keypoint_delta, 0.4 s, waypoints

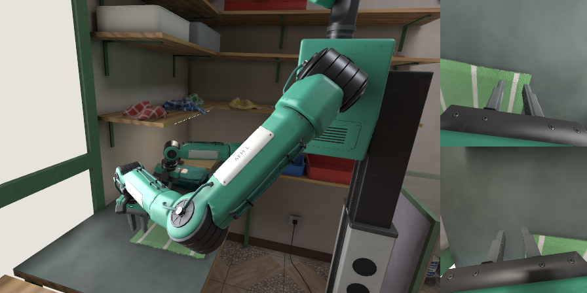R -234 527 1032, -20 98 8, 97 21 -9, 31. L -254 522 732, 6 99 9, -97 3 26, 33. Base. Camera 1387, 1 28 96, 100 -5 0

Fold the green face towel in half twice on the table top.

R491502485562519461561488442 L470514509514502497514495497
